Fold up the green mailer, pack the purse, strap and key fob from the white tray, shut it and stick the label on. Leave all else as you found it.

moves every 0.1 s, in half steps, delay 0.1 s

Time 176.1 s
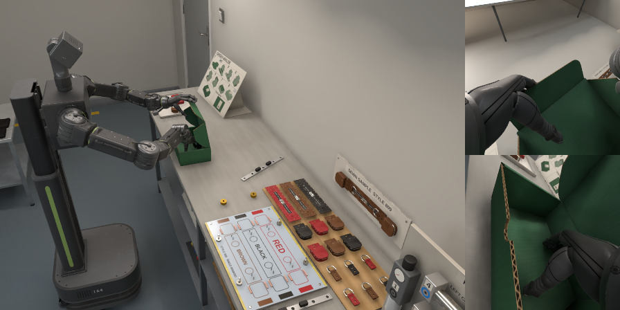C533 R449774681501600502545498589081t513493603i518589604m504589605r489590602l476588586e415720590 L449722696585550482451587512080t512510603i518413605m504411606r489410602l477413586e346729759

L475562495502500515500i499505501
Rm500495502 L490564499502500513500i499504501l500497498
L509564505
Rm500495502 L529560509501500504500i499504501
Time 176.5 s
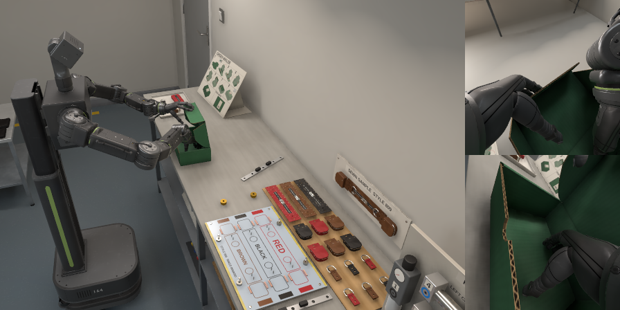C533 R450775681501600502545498589081t513492603i518589604m504588605r489590602l476588586e415720590 L445732695582555482446583512080t512510603i518414605m504410605r489410602l476414587e343732759

Rm500495502 L544556513499500498500
L548546514497500495500i500499500m499506501r500505501
L538534511i500496499m499506501r500506502
Rm500496502 L525522507499500498500i500494498m499506501
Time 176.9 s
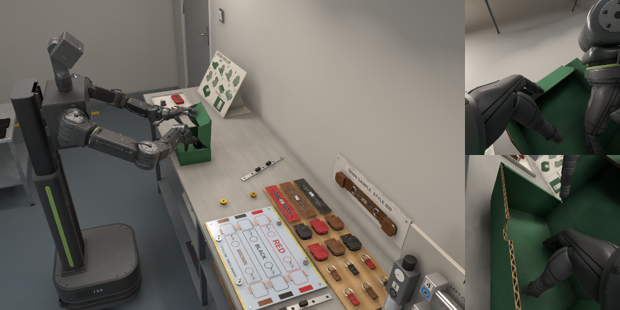C533 R450774681501600502545498589081t513492603i518589604m504588605r489590602l476588586e415720590 L450740697582554482447584512080t512510603i517419607m504407605r490406601l477415587e343737754

Rt501501500m499496502 Li500494498m499506501r500506502
hold
Rm499497502 Lr499506501
L486500498501500504500i501497499m500503500r499505501e497482516
